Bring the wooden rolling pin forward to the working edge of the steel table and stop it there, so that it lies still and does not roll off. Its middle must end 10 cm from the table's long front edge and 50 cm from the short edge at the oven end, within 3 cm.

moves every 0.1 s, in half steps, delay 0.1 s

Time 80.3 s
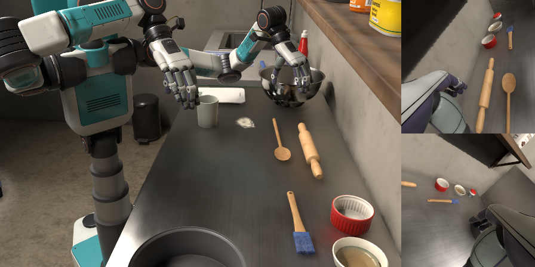C528 R486580447500600500561500421093t515490622i521603619m504605623r487605619l472601598e405543417 L568599515500600500439500579093t515510622i521397619m504395623r487394619l472399598e525607587

hold
L504504487500490500500t500496500i500503501m500504500r500504500l500502501
L514510466500474500500t500493500i500506502m500507500r500507500l500505503
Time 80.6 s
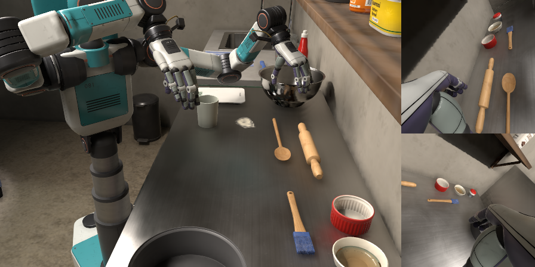C528 R486580447500600500561500421093t515490622i521603619m504605623r487605619l472601598e405543417 L568599515500600500438500579093t515510622i521397619m504395623r487394619l472399598e525607587

L522516447500464500500t500490500i500509503m500510500r500510500l500507504
R498498500 L526520436500462500500t500489500i500510503m500511500r500511500l500506503
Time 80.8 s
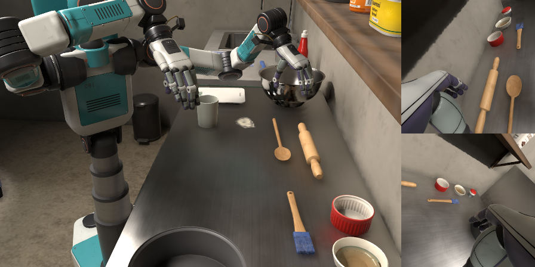C528 R486580447500600500561500421093t515490622i521603619m504605623r487605619l472601598e405543417 L570601510500600500430500571089t515505622i521401620m504400623r488400620l472402600e526604586

L530524434498462498500t500489500i500511502m500511500r500511500l501507503e526488450
L530526434498460498500t500494500i500503500m500502500r500505500
